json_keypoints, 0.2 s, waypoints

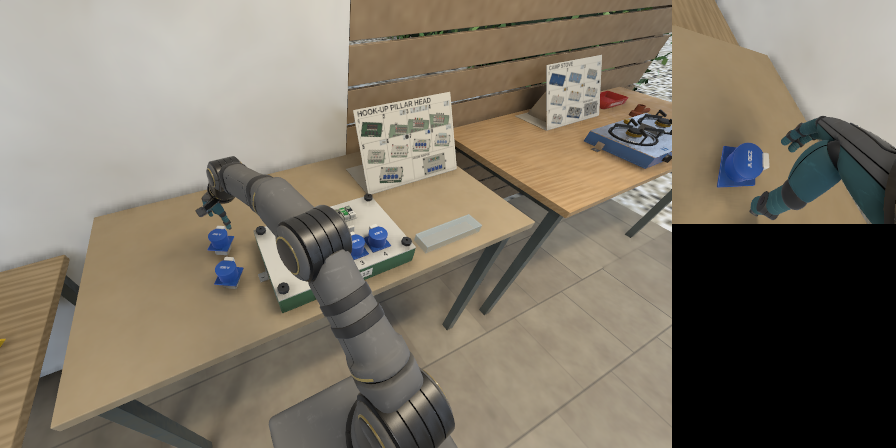R 656 173 134, -1 0 -100, 92 39 -1, 69, tips 12 -1 104, 18 80 105, 3 80 105. Base. Camera 14 124 665, 64 -30 -70, -43 -90 0
{"arm": {"points": [656.9, 173.2, 253.7, 614.9, 155.6, 134.2, 696.5, 190.2, 133.3], "thumb": [12.4, -1.3, 104.1], "index": [17.6, 79.8, 105.0], "middle": [2.9, 80.3, 104.7]}, "base": [0.0, 0.0, 0.000]}

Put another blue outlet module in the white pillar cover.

{"arm": {"points": [669.8, 196.1, 228.0, 630.2, 174.7, 108.2, 707.6, 218.4, 107.8], "thumb": [12.5, -1.5, 104.1], "index": [17.6, 80.0, 105.0], "middle": [3.0, 80.5, 104.7]}, "base": [0.0, -0.1, 0.000]}
